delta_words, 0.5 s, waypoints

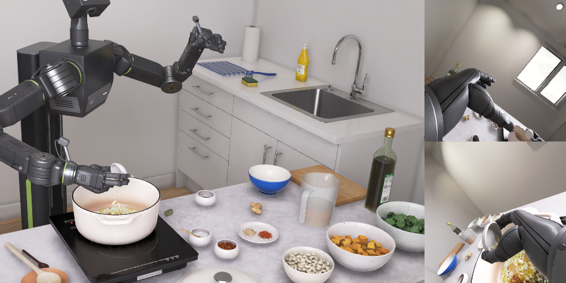R -210 657 1427, 73 20 65, 67 0 -75, 54, tips 13 8 105, 20 74 106, 5 75 105, -9 36 47, -18 35 43. L 8 410 2035, -36 9 -93, -92 17 37, 81, tips 13 10 103, 18 -89 104, 3 -89 105, -11 -90 102, -24 -88 86. Camera 881, 2 36 93, 100 -7 0

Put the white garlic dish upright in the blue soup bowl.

R left 10 up 37 near 9 tipaway 17 tipright 19 close 15t500510500i500497500m500493499r500500500l500500500 L right 0 tipaway 0
